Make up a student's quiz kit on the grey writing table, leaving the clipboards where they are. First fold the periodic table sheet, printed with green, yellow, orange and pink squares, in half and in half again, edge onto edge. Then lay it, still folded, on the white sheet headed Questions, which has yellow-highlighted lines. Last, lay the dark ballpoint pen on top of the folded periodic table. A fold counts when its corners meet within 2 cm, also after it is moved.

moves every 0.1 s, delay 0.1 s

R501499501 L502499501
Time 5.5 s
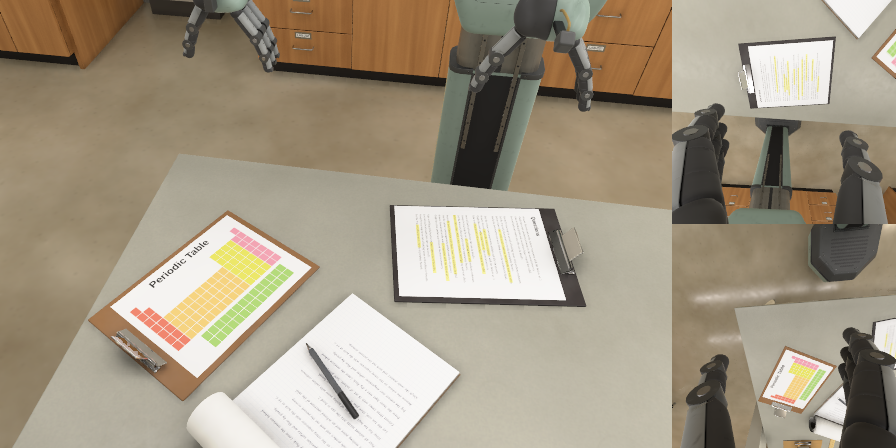C546 R455620473500600500599500483126t500425645i523574647m500574647r477574647e475532545 L571606425500600499402500518126t500576645i523426647m500426647r477426647e641527459

Rt500498499i500503499m500503499r500503499
Rt500490494i500510495m500510495r500510495
Rt500481487i500520489m500520489r500520489
Rt500476482i500524484m500524484r500524484
Rt500480484i500520486m500520486r500520486
hold
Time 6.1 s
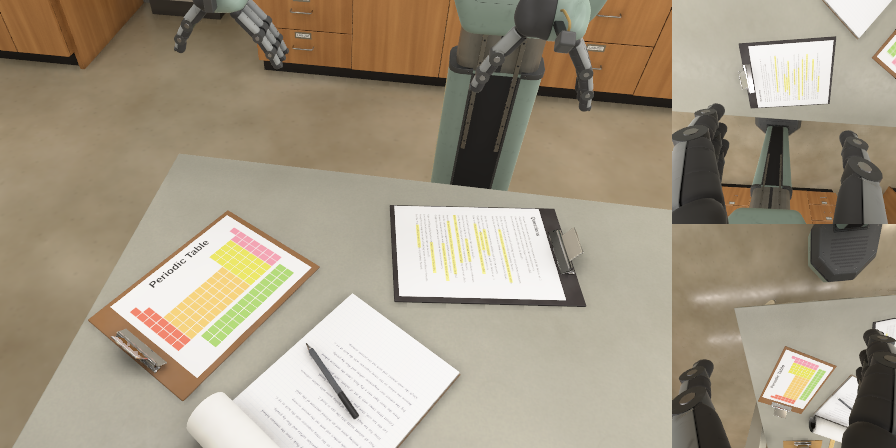C546 R455620473500600500599500483126t500407634i523594635m500594635r477594635e475532545 L571606425500600499402500518126t500576645i523426647m500426647r477426647e641527460

hold
hold
hold
hold
R501499502499500499500
R500500502498500498500
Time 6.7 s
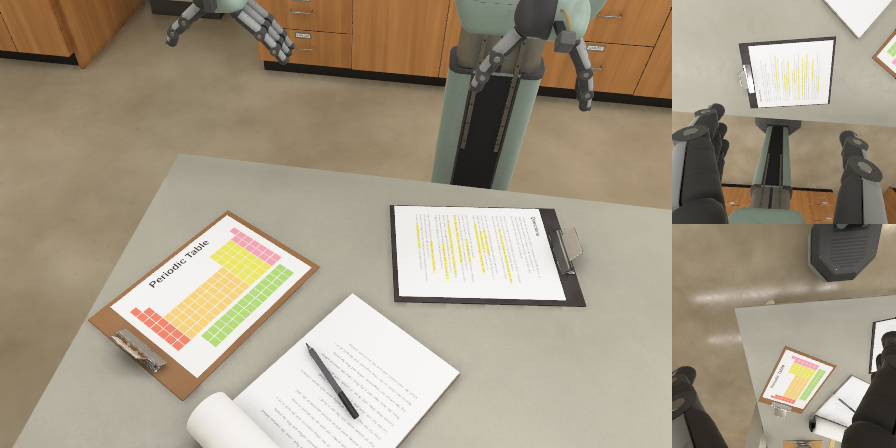C546 R455620473500600500599500483126t500398625i523602629m500602629r477602629e475532545 L571606425500600499402500518126t500576645i523426647m500426647r477426647e641527460

R499501502498500497500
R498502503497500495500
R497503503496500494500
R496504503495500493500
R496506503494500491500
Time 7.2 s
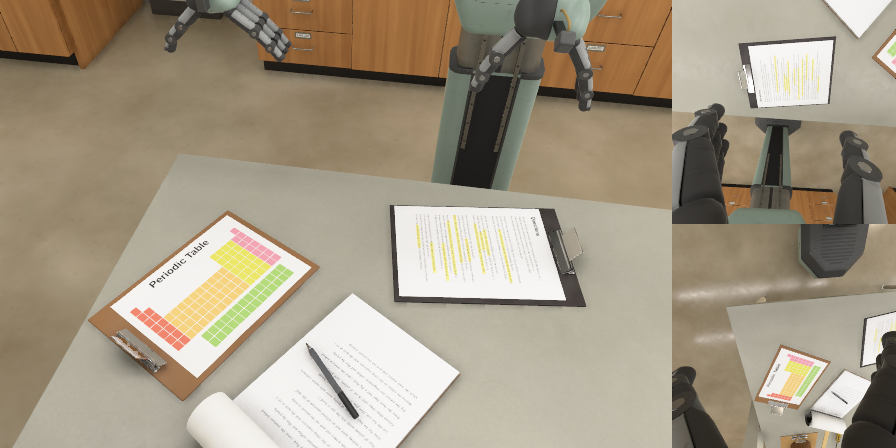C546 R454621473509599494598490483126t500398625i523602629m500602629r477602629e473535549 L571606425500600499402500518126t500576645i523426647m500426647r477426647e641527460

R497507503493499490500
R497509502492498489500
R498511500490498488500e484529513
R499513498489498487500e483533512
R501514496489496487500e484534508
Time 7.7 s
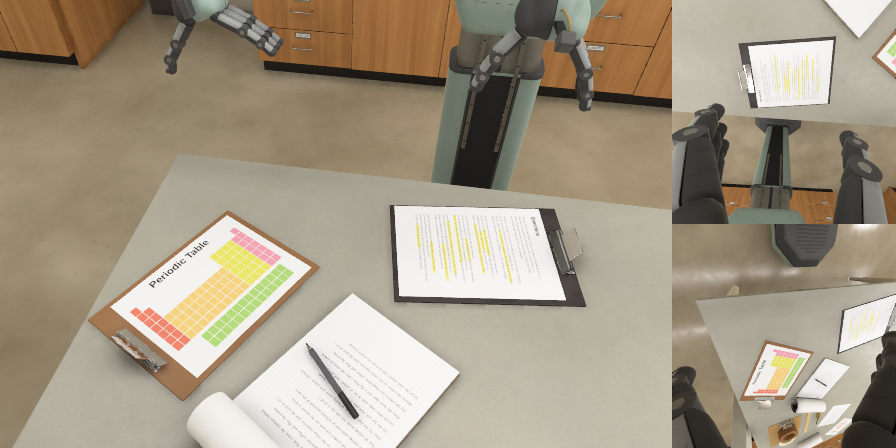C546 R452627473529593479594468489126t500398625i523602629m500602629r477602629e466547557 L571606425500600499402500518126t500576645i523426647m500426647r477426647e641527459

R503515493488495487500e484536505
R506516489487494487500e484539502
R509517486486493486500e485540498
R512518482485492486500e485543493
R515518478484491487500e487542487
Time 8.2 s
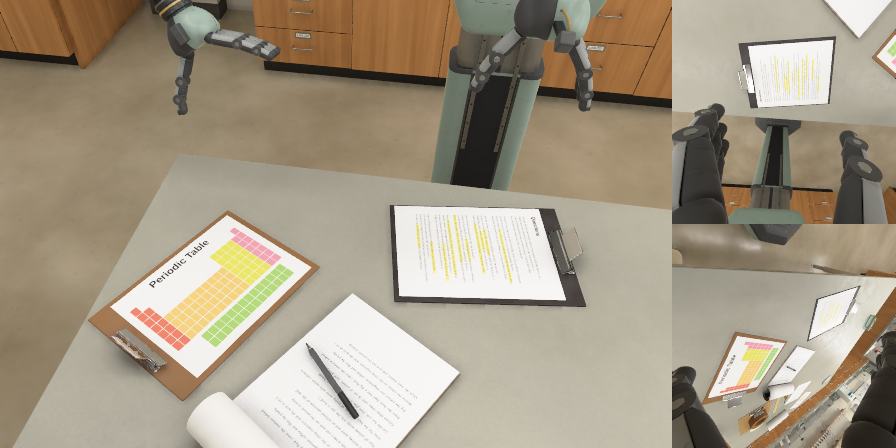C546 R455635467555575463583444510126t500398625i523602629m500602629r477602629e458566560 L571606425500600499402500518126t500576645i523426647m500426647r477426647e641527459

R519516474484490487500e488539482
R522514470483490488500e490539478
R526511466482488489500e491539470
R529507465482488491500e494533465
R532506463482487492500e497529461
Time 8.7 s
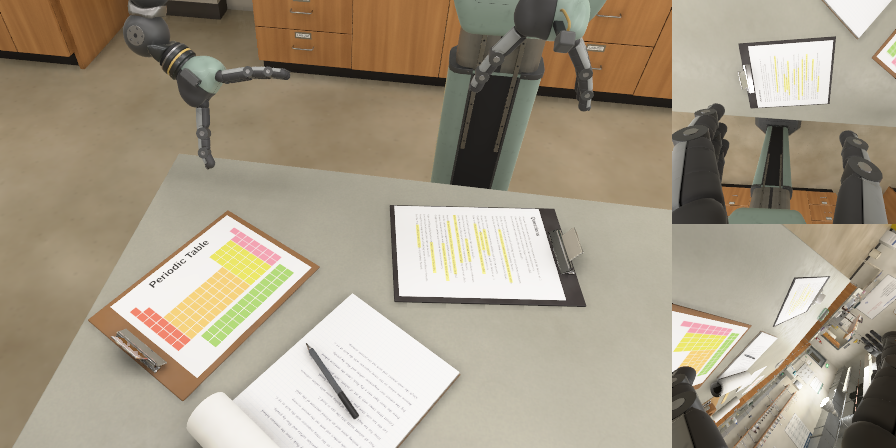C546 R466643450577547458563437545126t500398625i523602629m500602629r477602629e452588549 L571606425500600499402500518126t500576645i523426647m500426647r477426647e641527460

R534499460482486494500e499522454
R536496460482486495500e502517451
R537494461483486497500e505511449
R536495465485486499500e508502449
R536495467487486502500
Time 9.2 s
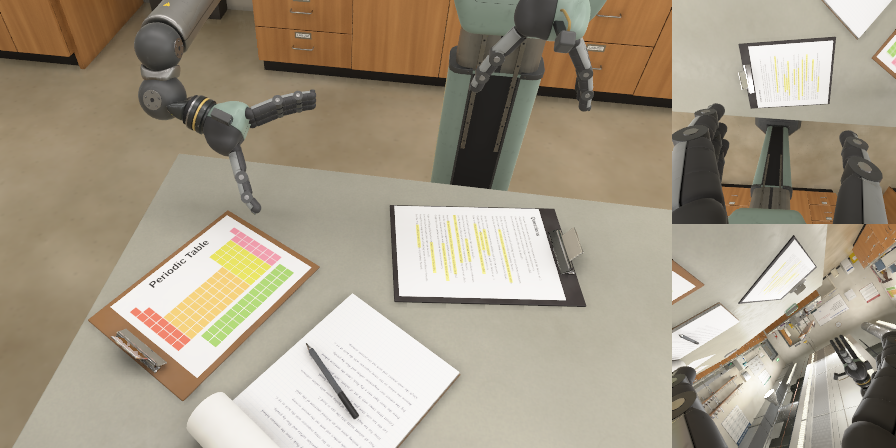C546 R484642429591527469541452578126t500398625i523602629m500602629r477602629e452599525 L571606425500600499402500518126t500576645i523426647m500426647r477426647e641527459

R533497472490487504500
R530501476494488507500
R523505481497489510500
R515507487500491513500
R508507490501492515500
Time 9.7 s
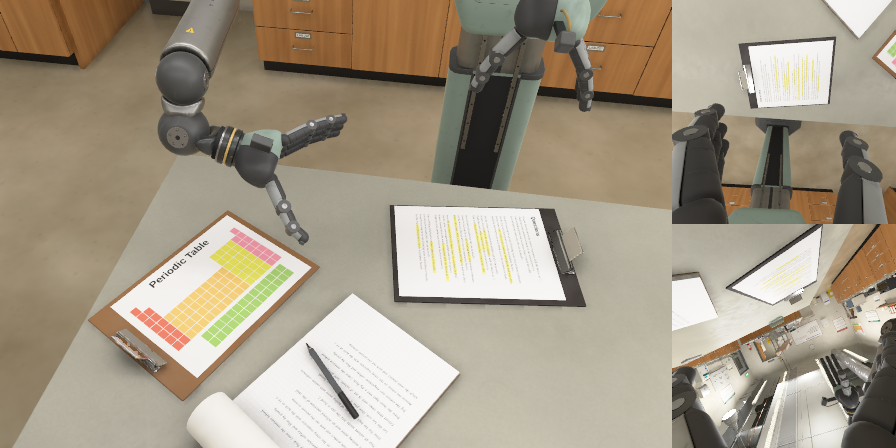C546 R499644415593534487525466591126t500398625i523602629m500602629r477602629e459593500 L571606425500600499402500518126t500576645i523426647m500426647r477426647e641527460

R502505492502494516500
R495501492503495518500
R488498492503497520500e525472472
R481494492502498524500e525470476
R472492493503501528500e524469481
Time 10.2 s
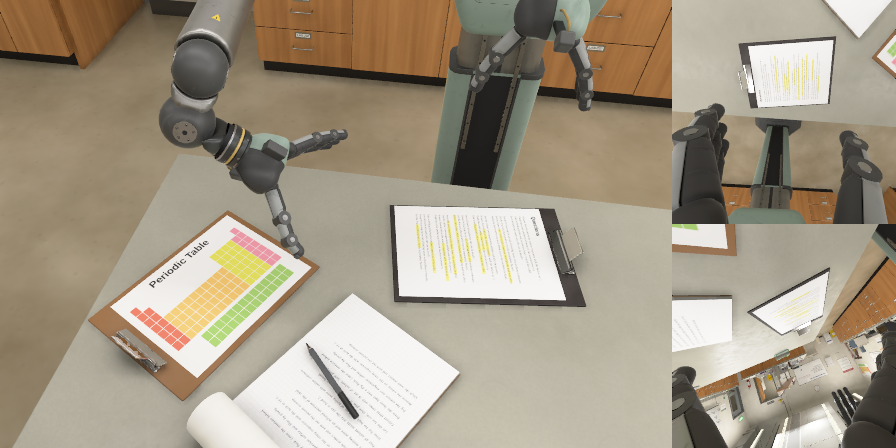C546 R495646410577563498527470592126t500398625i523602629m500602629r477602629e469578485 L571606425500600499402500518126t500576645i523426647m500426647r477426647e641527460

R463489495504504532500e523469485
R460488498504506531500
R463488500503507527500
R466487502503507524500
R470488504503507521500
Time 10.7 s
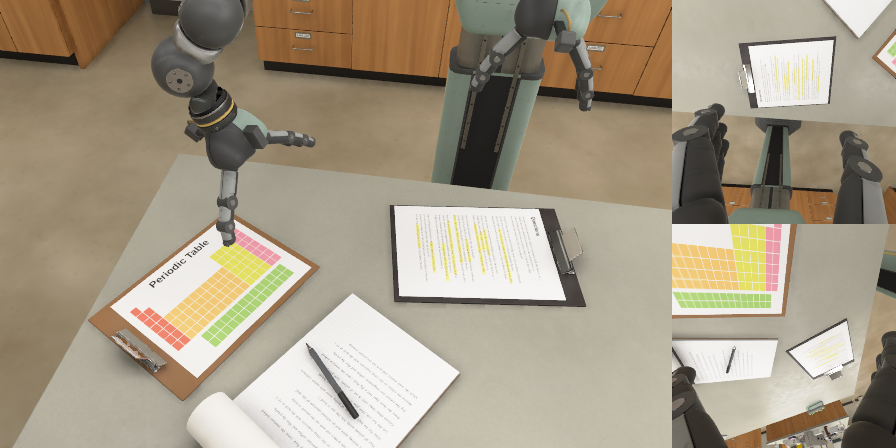C546 R474641408535594498548484586126t500398625i523602629m500602629r477602629e478563480 L571606425500600499402500518126t500576645i523426647m500426647r477426647e641526460

R475488504502506518500
R479488503501505515500
R483489504501505513500
R487491504501504510500
R490493503501503508500
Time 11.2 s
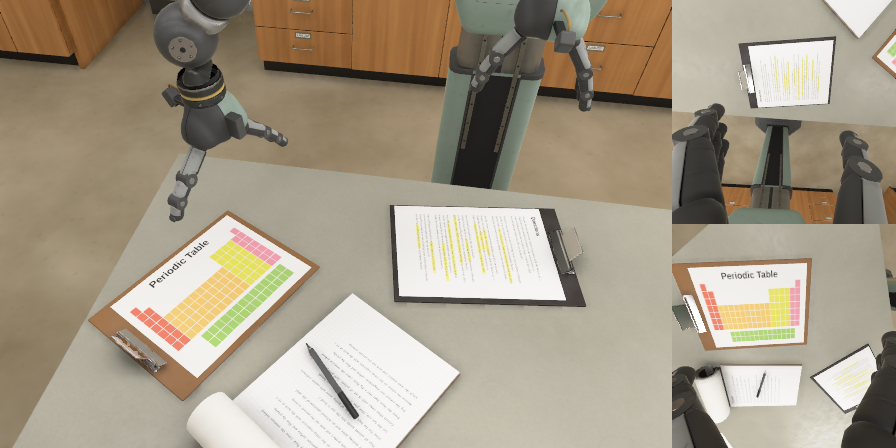C546 R460635409507600500559496580126t500398625i523602629m500602629r477602629e481556480 L571606425500600499402500518126t500576645i523426647m500426647r477426647e641526460

R493494503500502505500
R497496502500501503500
hold
hold
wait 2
R502499502
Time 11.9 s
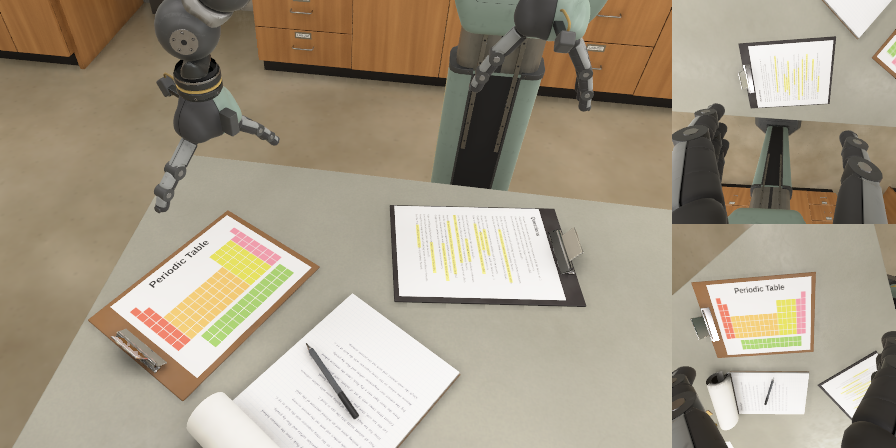C546 R457634409500600500561500579126t500398625i523602629m500602629r477602629e482555480 L571606425500600499402500518126t500576645i523426647m500426647r477426647e641526460

R503498503
R503498503
hold
R502499502
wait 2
R501503500
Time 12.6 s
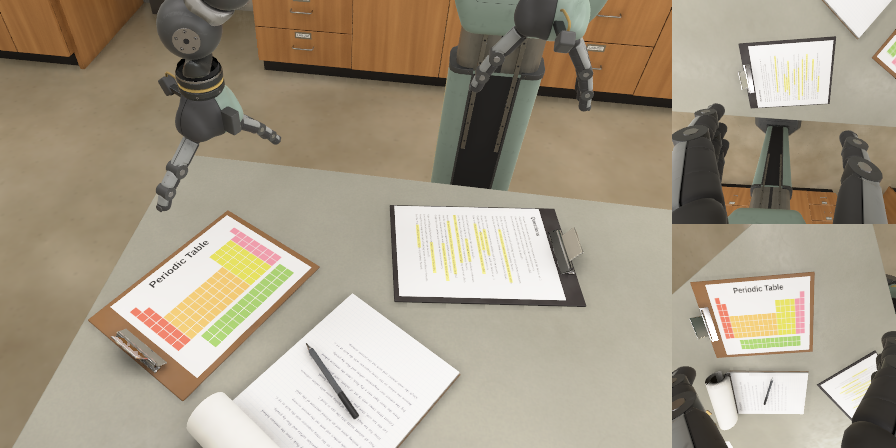C546 R458634410500600500561500579126t500398625i523602629m500602629r477602629e482554481 L571606425500600499402500518126t500576645i523426647m500426647r477426647e641526460

R499510498
R497521495499500501500
R495530492 L501500501
R495535491498500501500
R495537489498500502500
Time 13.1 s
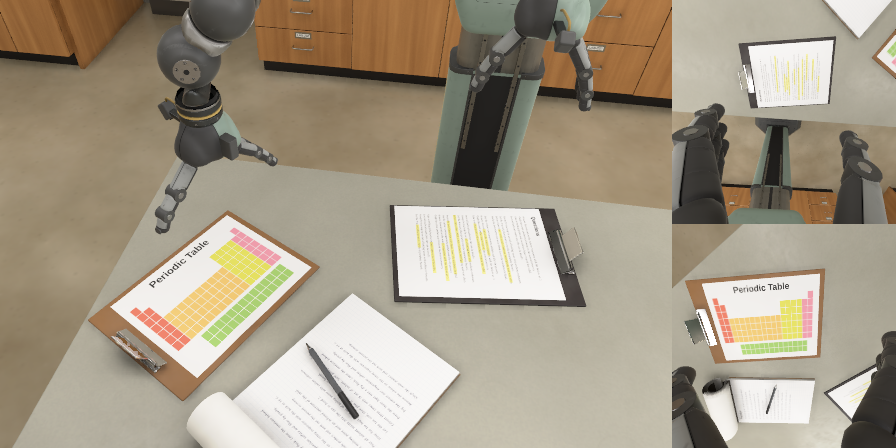C546 R455644407499600499561501579126t500398625i523602629m500602629r477602629e481559479 L571606425500600499402500518126t500576645i523426647m500426647r477426647e641526459

R494538489498500502500e501533486
R494538489e503537485
R494538490498500501500e505537485
R494537489e508535484
R495535492498500501500e511535485
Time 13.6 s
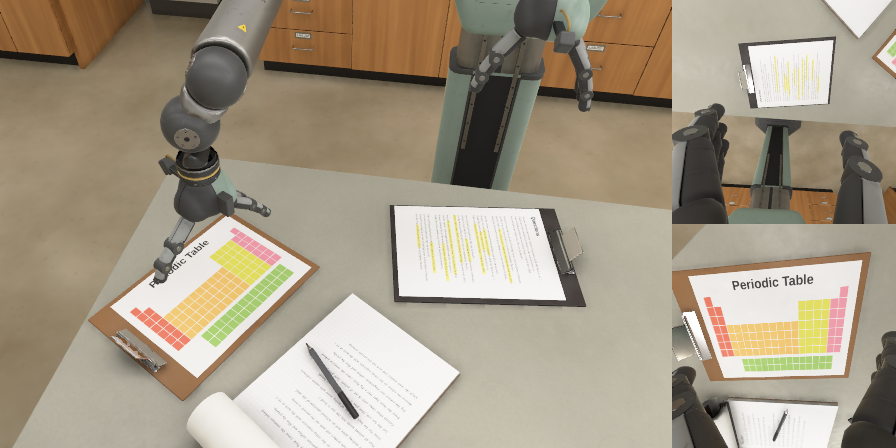C546 R451666400497600496562505579126t500398625i523602629m500602629r477602629e482576472 L571606425500600499402500518126t500576645i523426647m500426647r477426647e641526460

R498530494
R499526497499500501500
R501521500
R501514502
R502508502
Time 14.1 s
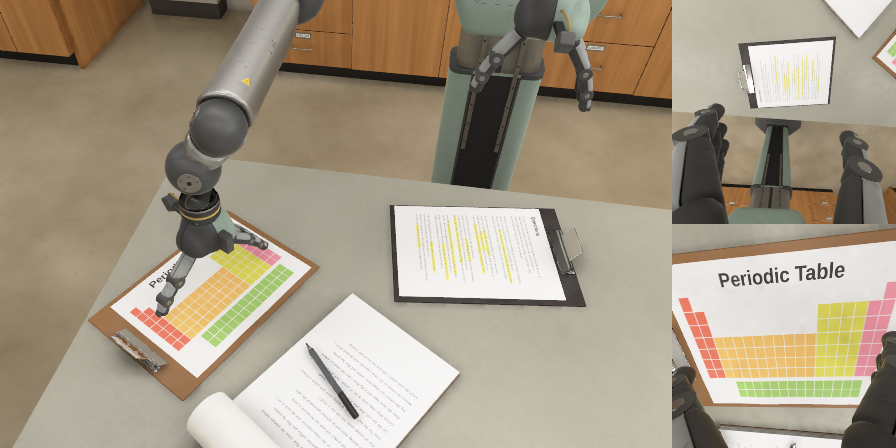C546 R449681397496600495561506579126t500398625i523602629m500602629r477602629e486589467 L571606425500600499402500518126t500576645i523426647m500426647r477426647e641527460

R502503502
hold
R502499502
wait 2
R502500502
R501502502
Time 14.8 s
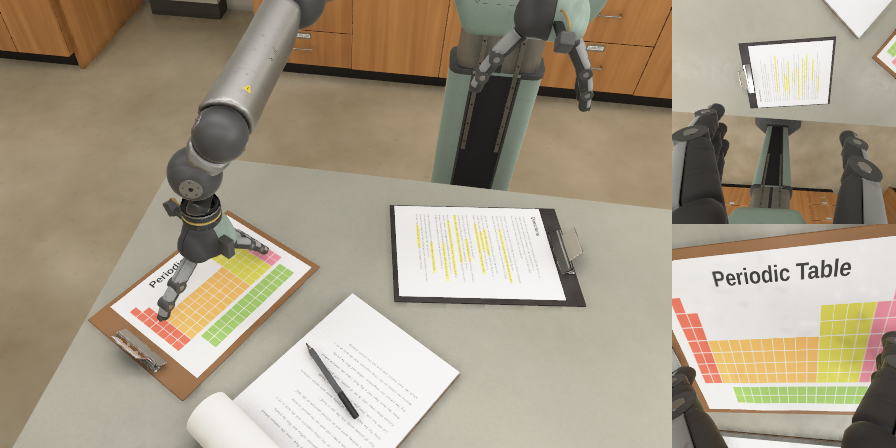C546 R449683397496600495561507579126t500398625i523602629m500602629r477602629e486591467 L571606425500600499402500518126t500576645i523426647m500426647r477426647e641527460

R501503503
R502503503
R502503503
R502502502
R502502502
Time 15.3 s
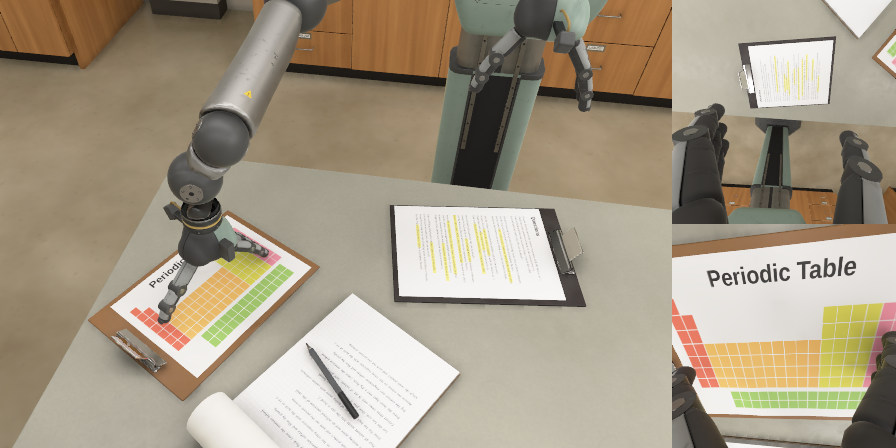C546 R449685397496600495561507579126t500398625i523602629m500602629r477602629e487593466 L571606425500600499402500518126t500576645i523426647m500426647r477426647e641527460

R502502503
R502498502
hold
R501498502
hold
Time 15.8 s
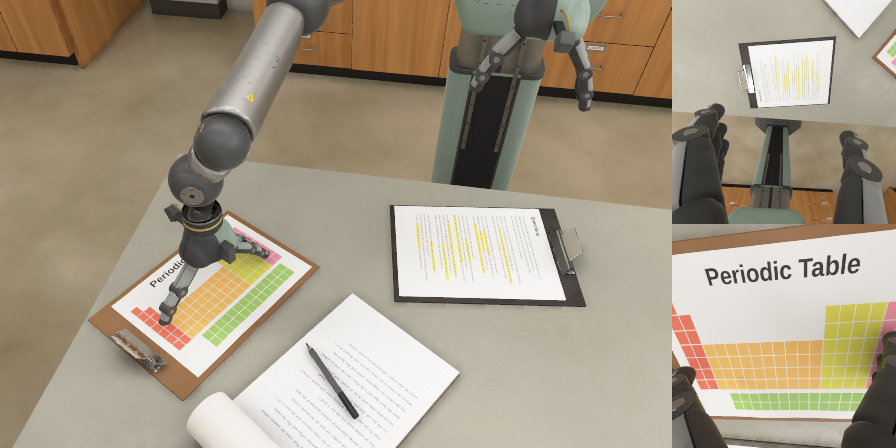C546 R449686397496600495561506579126t500398625i523602629m500602629r477602629e487593466 L571606425500600499402500518126t500576645i523426647m500426647r477426647e641527460

hold
hold
hold
R502499503
R502500503
R502501503
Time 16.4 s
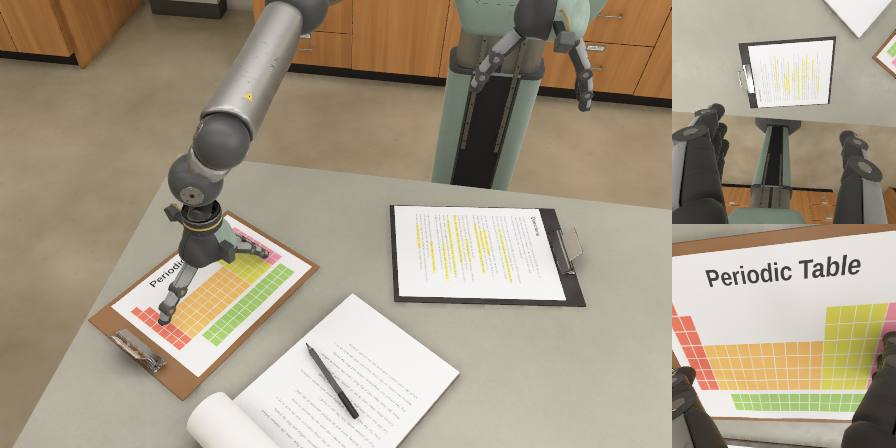C546 R449686397496600495561507579126t500398625i523602629m500602629r477603629e487593466 L571606425500600499402500518126t500576645i523426647m500426647r477426647e641527460

R502502502
R502502503499500501500
R503501504
R503501506
R504502506499500500500
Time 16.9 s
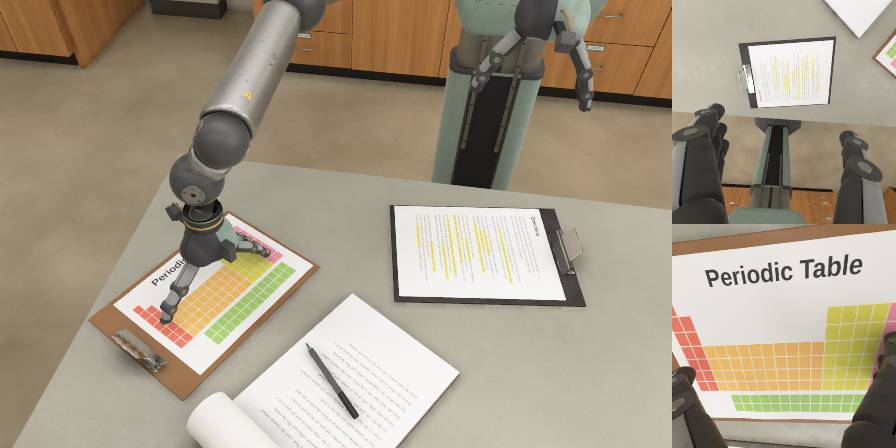C546 R450686398496600495561506579126t500398625i523603628m500603628r477603628e486593467 L571606425500600499402500518126t500576645i523426647m500426647r477426647e641527460

R504502506500500500500
R505503505501500500500r500498501
R505503505501500499500i500498501m500498501
R505502505501500499500
R504502505501500499500i500499500
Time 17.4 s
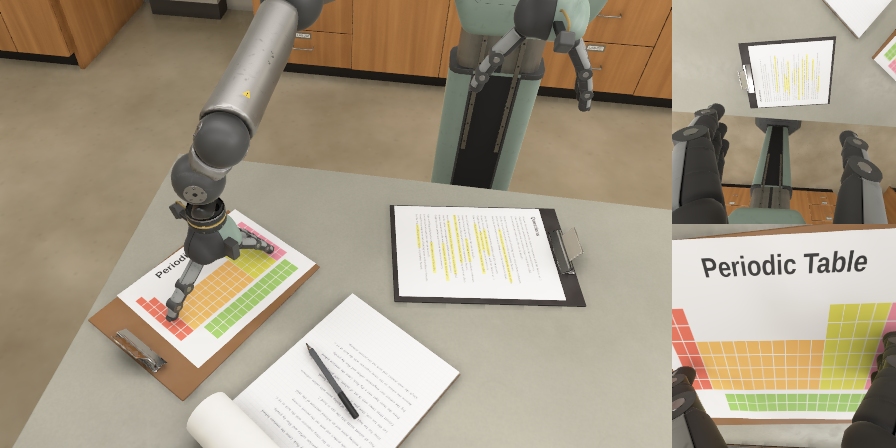C546 R451687400499600498562503579126t500398625i523602629m500602629r477601629e485593467 L571606425500600499402500518126t500576645i523426647m500426647r477426647e641527460

R503503504501500499500i500501499r500501499
R503502503501500500500i500503498r500502498
R503501503501500500500m500502498r500503498
Rm500503498
Rr500503498
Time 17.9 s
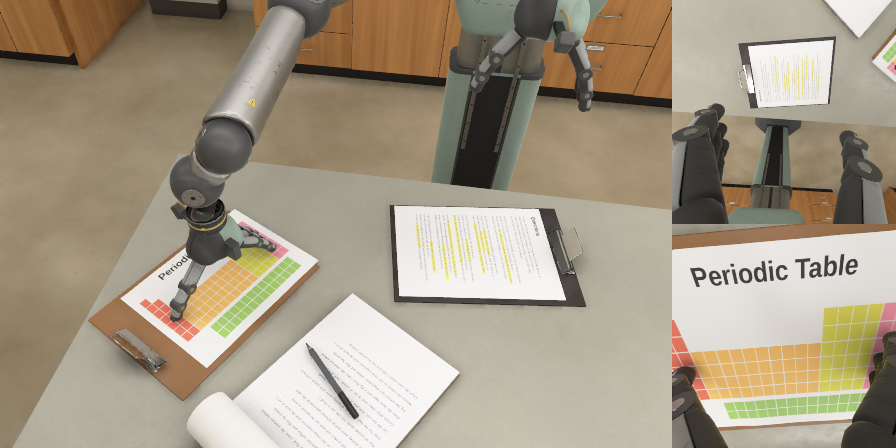C546 R452688401501600501562498579126t500398625i523603628m500600630r477601629e488594465 L571606425500600499402500518126t500576645i523426647m500426647r477426647e641527460

R502500502m500503497
Ri500499500m500500499r500499500
Rm500499500
Rm500501499
R501501502i500502499r500502499
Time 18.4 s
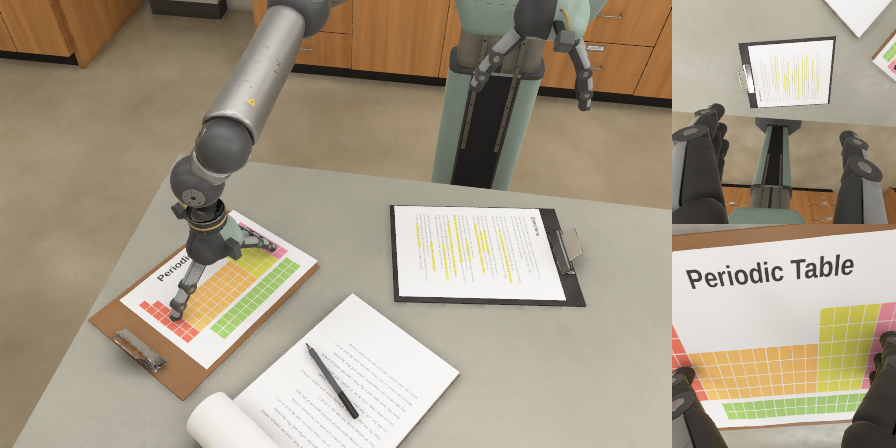C546 R452688401501600501562499579126t500398625i523600630m500600630r477600630e488594465 L571606425500600499402500518126t500576645i523426647m500426647r477426647e641527460

Ri500503498m500503498r500503498
Rm500503498r500503498
R502501502m500503498r500500499
R502501502i500499500m500501499r500499500
Rm500499501
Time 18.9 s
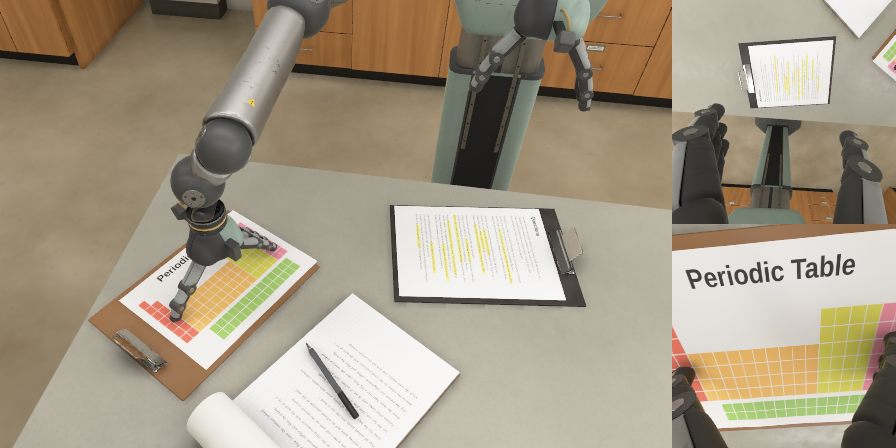C546 R452688401501600500562499579126t500398625i523603628m500604627r477602628e488595466 L571606425500600499402500518126t500576645i523426647m500426647r477426647e641527460

R502500502t500505504i500497502m500496503r500498502
R502499502t500509508i500496504m500494505r500496504
R501499502t500512509i500494504m500493505r500494504
Rt500512508i500494504m500494504r500494504
R502500503t500511508i500494504m500494504r500494504
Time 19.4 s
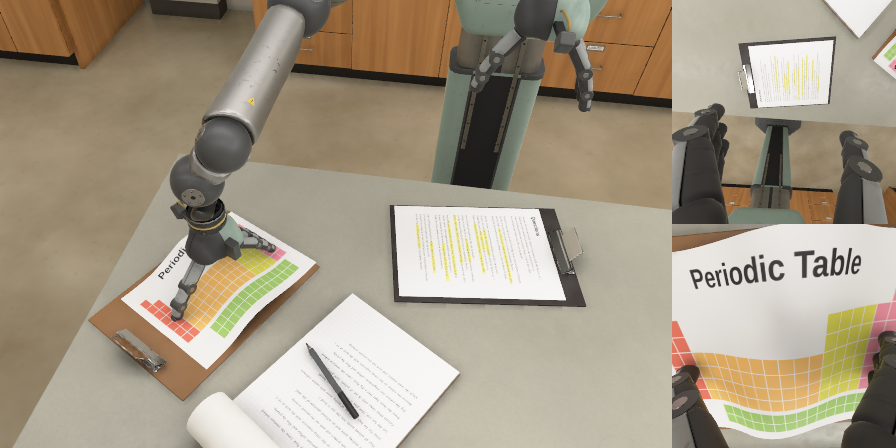C546 R452687401501600500562499579126t500402628i523599631m500599631r477599631e488594466 L571606425500600499402500518126t500576645i523426647m500426647r477426647e640527460

Rt500510507i500494504m500494504r500494504
R502501503t500509507
R502501503t500510506i500494503m500495503r500495503
R503501503t500510506i500495503m500495503r500495503
R503501504t500510506i500495503m500495503r500495503
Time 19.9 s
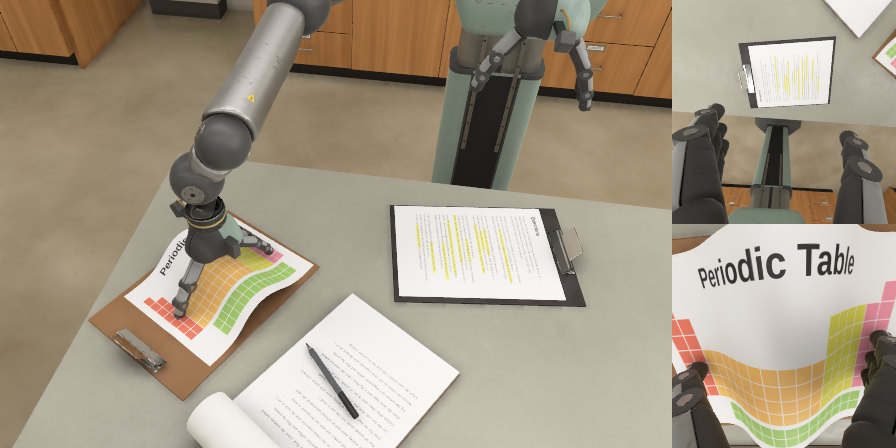C546 R452686401501600500562500579126t500408633i523593634m500594635r477594635e487594466 L571606425500600499402500518126t500576645i523426647m500426647r477426647e640527460

R502500504i500495503m500495503r500495503
Rt500508505
R503501504t500511507i500493504m500493504r500493504
R503500504i500493503m500493503r500493503
R502500504t500511506i500493503m500493503r500493503
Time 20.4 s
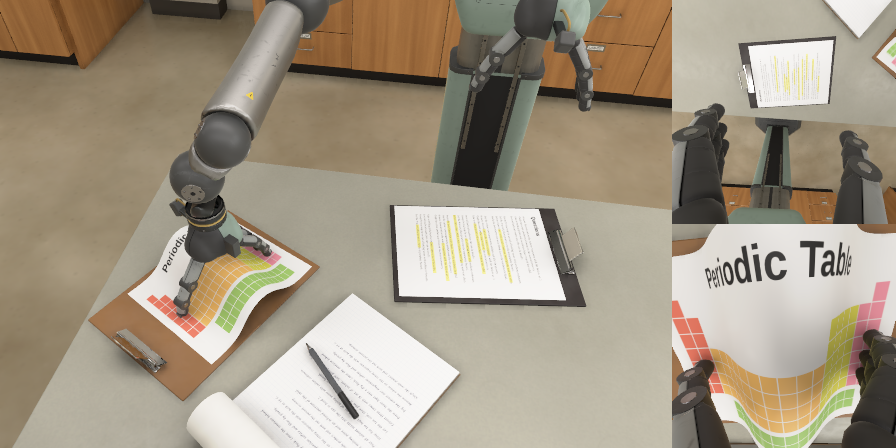C546 R452685401500600500562500579126t500413637i523588637m500588638r477588638e487593466 L571606425500600499402500518126t500576645i523426647m500426647r477426647e640527460

Rt500511506i500494503m500494503r500494503
R503501504
hold
R503501505t500509505i500497502m500497502r500497502
Rt500509504i500497502m500497502r500497502
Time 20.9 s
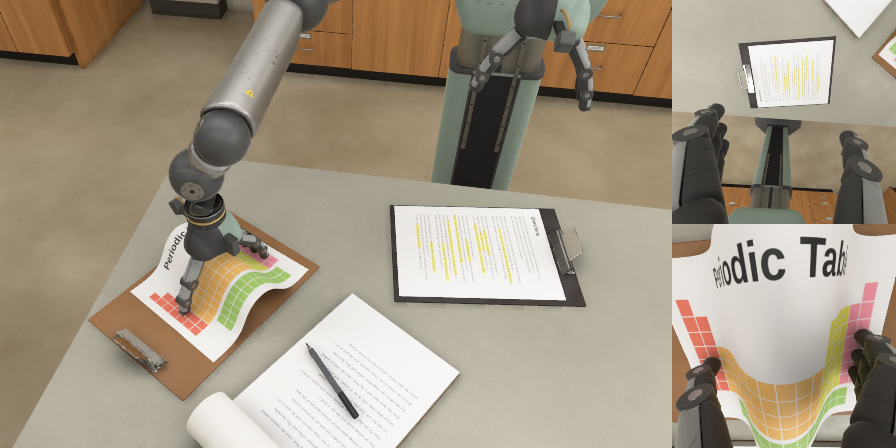C546 R452685401500600499562500579126t500418640i523582640m500582640r477582641e487592466 L571606425500600499402500518126t500576645i523426647m500426647r477426647e640527460

R503501504t500510504i500497502m500496502r500496502
R503501504t500510504i500496502m500496502r500496502
R503501505t500509504
Ri500497502
Rt500508504i500497502m500497502r500497502
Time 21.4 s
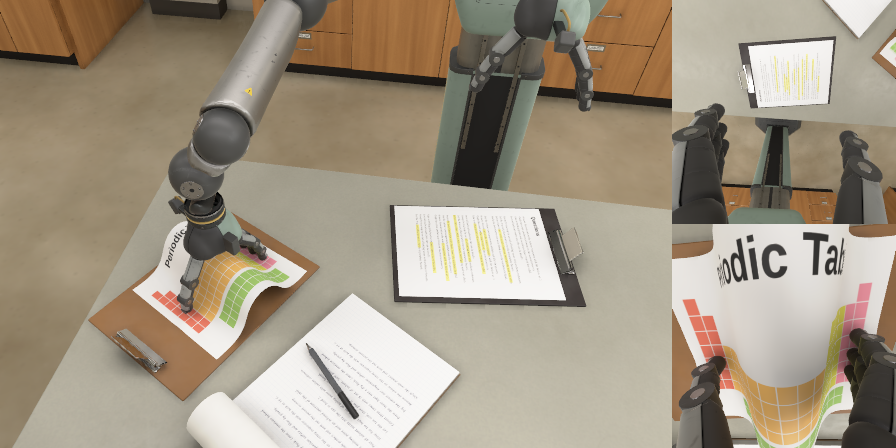C546 R452684401500600499562500579126t500423642i523578643m500579643r477579643e487592466 L571606425500600499402500518126t500576645i523426647m500426647r477426647e640527460

Rt500509504i500497502m500496502r500496502
Rt500510504i500496502m500496502r500496502
Rt500515506i500490505m500491505r500491505
Rt500517506i500489505m500489505r500489505
Rt500516506i500489505m500490505
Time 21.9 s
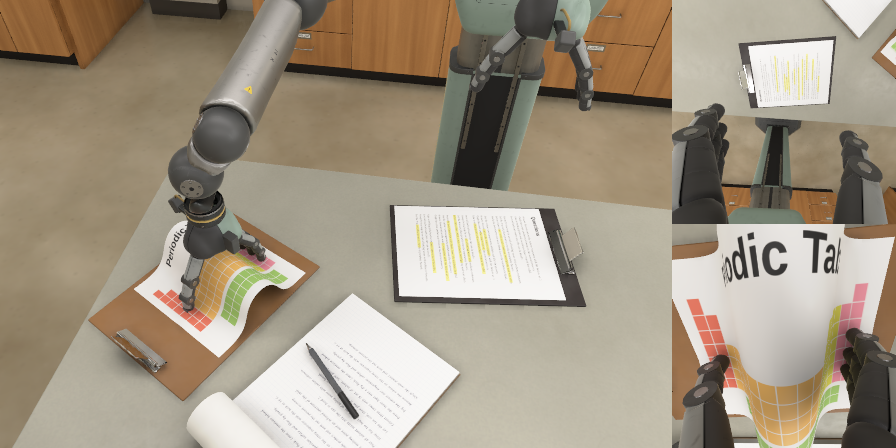C546 R452683401500600499562500579126t500427645i523575645m500574645r477574646e486592466 L571606425500600499402500518126t500576645i523426647m500426647r477426647e640527460

Rr500492503
Rt500513503i500492502m500492502r500493502
hold
Rt500512502
Rt500511502r500495501
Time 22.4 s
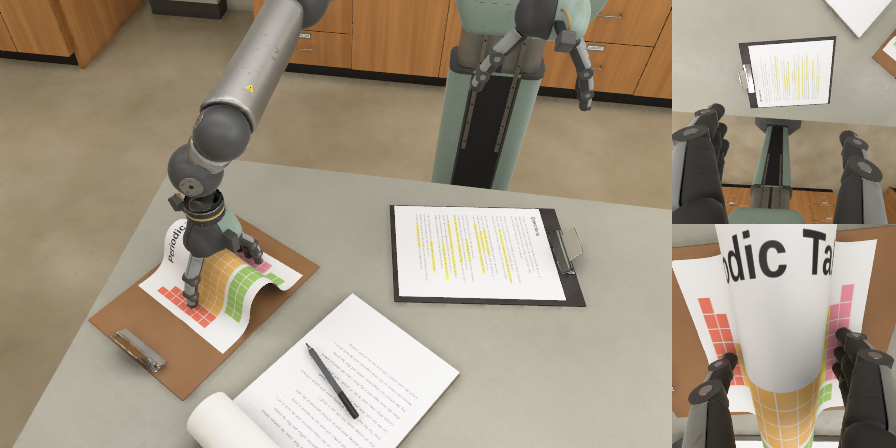C546 R452683401500600499562500579114t500435648i523566649m500566649r477566649e487591466 L571606425500600499402500518126t500576645i523426647m500426647r477426647e640527460

Ri500496501m500496501
R503505505t500510501m500495500r500495500
R502501505t500510501i500495501
R502499504i500496500m500496500r500496500
R503499504t500509500i500496500m500497500r500497500
R504498505i500496500m500497500r500497500
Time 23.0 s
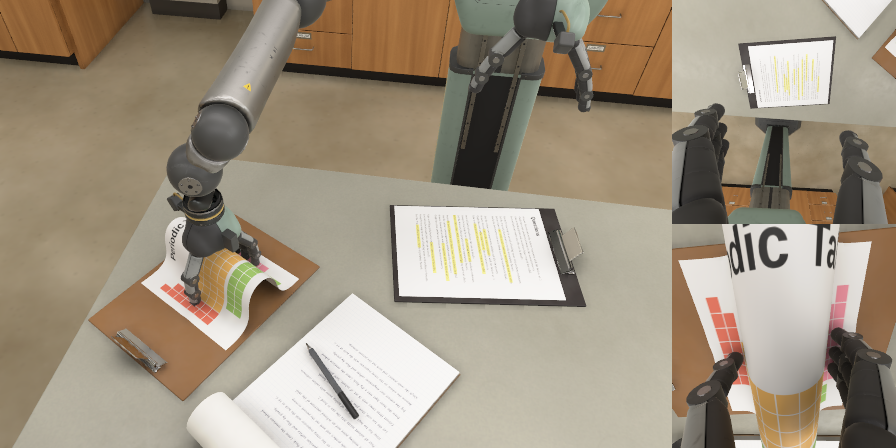C546 R452682401500600499562500579101t500442649i523561649m500560649r477560649e486591466 L571606425500600499402500518126t500576645i523426647m500426647r477426647e640527460

R503498505t500507500m500497500r500497500
R503497503t500506499i500496499m500497499r500496499
R503497502t500505499i500496499m500496500
R502496502t500505498i500496499m500496499r500496499
Rt500505498i500495499m500495499r500496499
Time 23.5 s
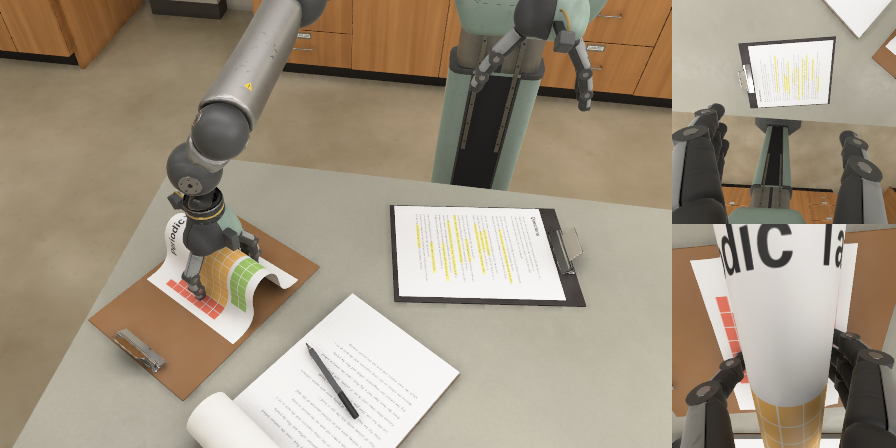C546 R452682401501600500562499579087t500451648i523555648m500555648r477555648e487590466 L571606425500600499402500518126t500576645i523426647m500426647r477426647e641527460

R502497503t500506498i500495499m500495499r500495499
R502497503t500506499i500494500m500494500r500494500
R502496503t500507499i500494500m500494500r500494500
R502496503t500507499i500494500m500493500r500493500
R502497503t500507498i500494499m500494499r500494499
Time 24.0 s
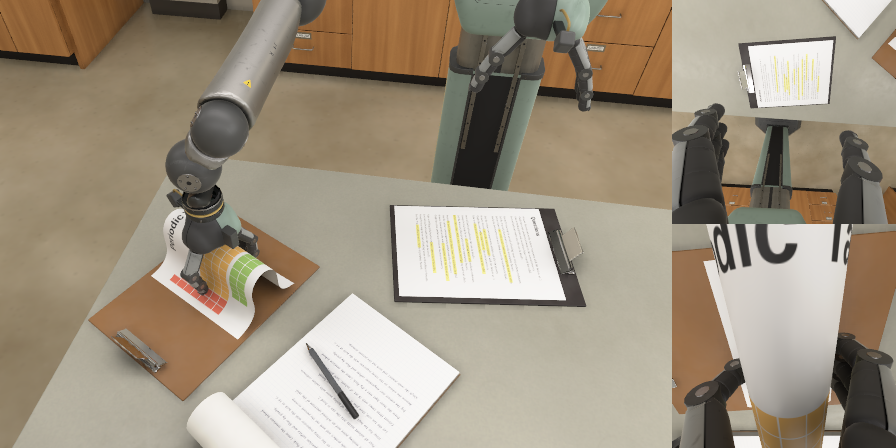C546 R452680401501600500562499579071t500459646i523547648m500547648r477548647e486590466 L571606425500600499402500518126t500576645i523426647m500426647r477426647e641527460

R502497503t500507498i500494499m500494499r500494499
Rt500511498i500489499m500489499r500489499
R502497502t500511498i500488499m500489499r500488499
R502497502t500511498i500489499m500489499r500489499
R502496502t500511498i500490499m500490499r500490499
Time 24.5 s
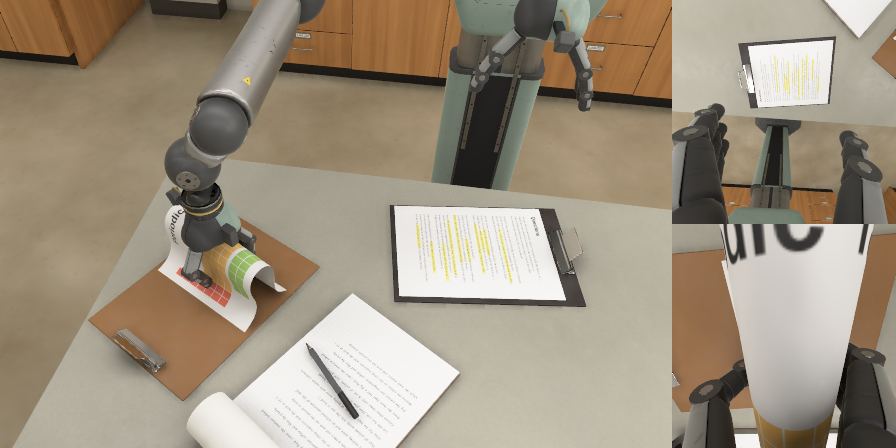C546 R452679401501600500562499579046t500471643i523534646m500535646r477534646e486589466 L571606425500600499402500518126t500576645i523426647m500426647r477426647e641527460

Rt500509498i500491499m500491499r500491499
R502497503t500508498i500492499m500492499r500492499
R502496503t500507499i500493499m500493499r500493499
R502496503t500506500i500494500m500494500r500494500
R502496502t500506500i500494500m500494500r500495500
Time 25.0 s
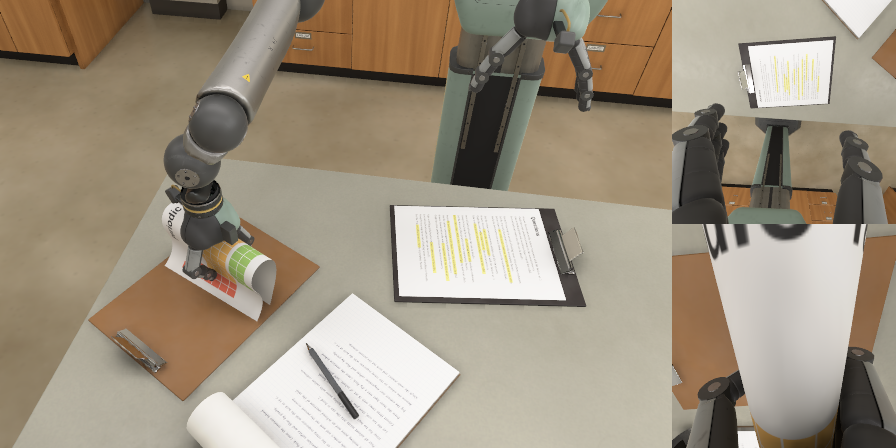C546 R452678401501600500562499579023t500482641i523523645m500523645r477523645e486588467 L571606425500600499402500518126t500576645i523426647m500426647r477426647e641527460

R502496502t500505500i500495500m500495500r500495500
R503496502t500505499i500495499m500495499r500495499
R502496503t500505499i500495500m500495500r500495500
R502496503t500505499m500495500r500495500
R502496503i500496500m500496500r500496500
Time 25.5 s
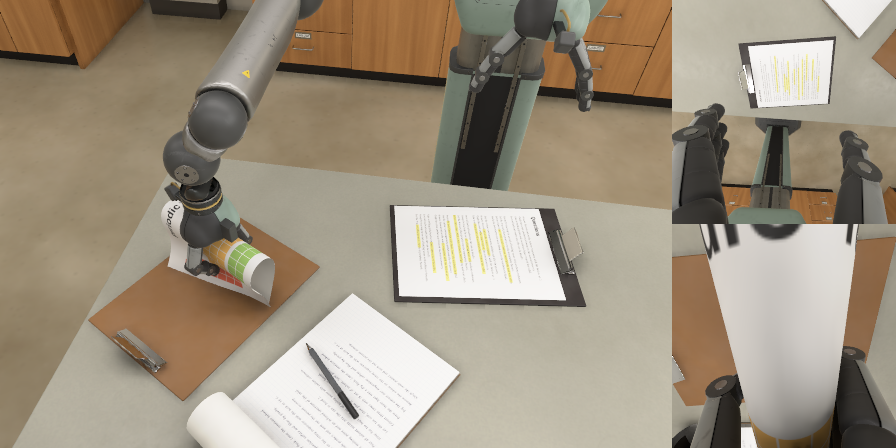C546 R452677401501600500562499579009t500489641i523515645m500515645r477516645e486587467 L571606425500600499402500518126t500576645i523426647m500426647r477426647e641527460

R502496502t500504499i500496499m500496499r500496499
R502496502t500504499i500496499m500496499r500496499
hold
R502498503t500503500i500497500r500497500
Rm500498500
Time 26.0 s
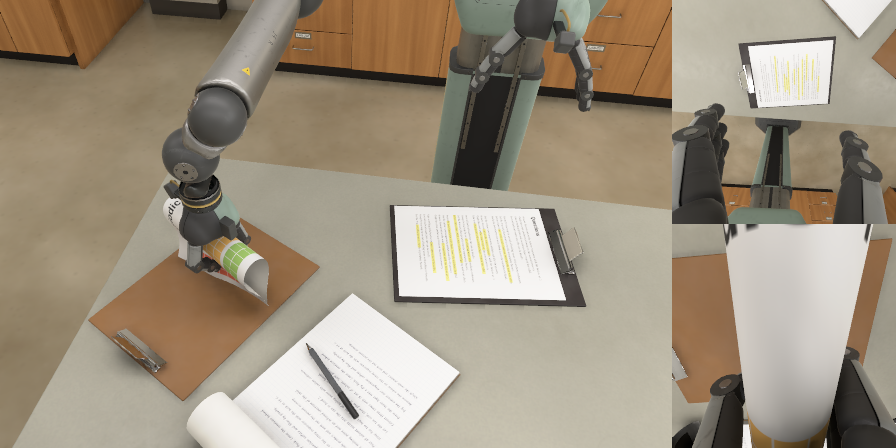C546 R452676401501600500562499579000t500493640i523511644m500511644r477511644e486587467 L571606425500600499402500518126t500576645i523426647m500426647r477426647e641527460

Rt500503500i500498500r500498500
Ri500498500m500496500r500498500
Rt500504499i500497499r500497500
Rm500495499
Rt500505499r500497500
